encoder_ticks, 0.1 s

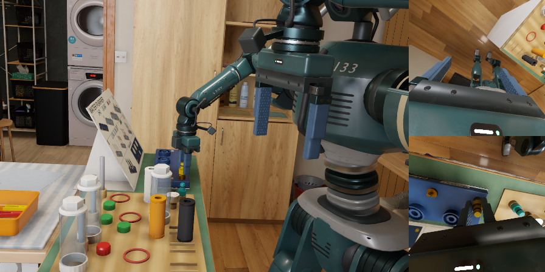R joints 77 113 -111 120 -103 59 6, 201 -499 66, 0 0 -100, -6 100 0, 22. L joints 140 50 -116 117 123 -90 59, 361 208 374, 0 0 -100, 0 -100 0, 110. Torso joints 480. Base. Camera 713 658 515, -43 -87 -25, -90 43 7
2920,3334,788,3412,875,2719,2117,22,3637,2620,730,3375,3447,1024,2723,110,480,0,0,2048

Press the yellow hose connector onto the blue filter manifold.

2914,3315,765,3394,868,2691,2122,12,3636,2615,730,3372,3449,1024,2723,110,480,0,0,2048
